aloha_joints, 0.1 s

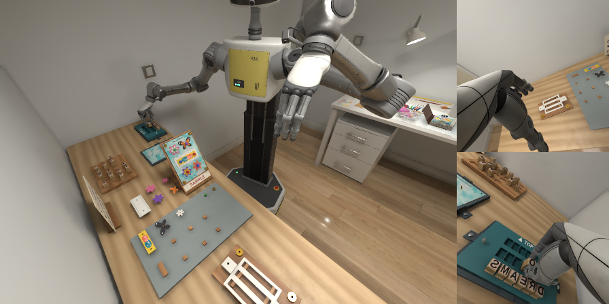R joints -30 42 28 117 45 -64 10, 333 -651 63, -1 0 -100, 95 -31 -1, 4, tips 16 35 134, 17 64 135, 7 48 68, -11 47 60. L joints 55 71 -15 121 73 -103 50, 592 356 474, 0 0 -100, -100 0 0, 104, tips 9 10 133, 25 -112 135, 7 -113 135, -11 -113 131. Torso joints 796. Base. Camera 1015 451 712, -65 -43 -63, -52 85 -4
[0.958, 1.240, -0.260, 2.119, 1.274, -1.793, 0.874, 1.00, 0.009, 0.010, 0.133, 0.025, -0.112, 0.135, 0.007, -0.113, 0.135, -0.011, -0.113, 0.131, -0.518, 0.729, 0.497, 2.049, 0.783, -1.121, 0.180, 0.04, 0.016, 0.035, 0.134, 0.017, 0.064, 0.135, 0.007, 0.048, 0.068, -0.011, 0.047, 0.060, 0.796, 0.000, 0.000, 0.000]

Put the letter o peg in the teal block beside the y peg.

[0.958, 1.240, -0.260, 2.119, 1.274, -1.793, 0.874, 1.00, 0.009, 0.010, 0.133, 0.025, -0.112, 0.135, 0.007, -0.113, 0.135, -0.011, -0.113, 0.131, -0.518, 0.718, 0.494, 2.048, 0.771, -1.107, 0.174, 0.00, 0.017, 0.046, 0.131, 0.019, 0.054, 0.132, 0.007, 0.048, 0.068, -0.011, 0.047, 0.060, 0.796, 0.000, 0.000, 0.000]
